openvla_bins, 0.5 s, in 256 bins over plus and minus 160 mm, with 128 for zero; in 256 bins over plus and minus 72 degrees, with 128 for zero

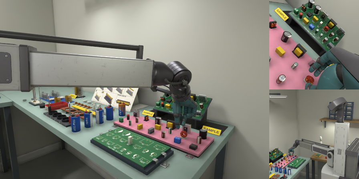R 176 134 656, -2 98 18, 55 -14 83, 24, tips 15 28 122, 24 67 123, 6 67 123, -9 32 78, -18 32 70. Base. Camera 312, 0 -98 -18

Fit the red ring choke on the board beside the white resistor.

142 127 132 128 141 131 65 128 128 128 128 128 128 128 128 128 128 128 128 128 128 128 128 128 128
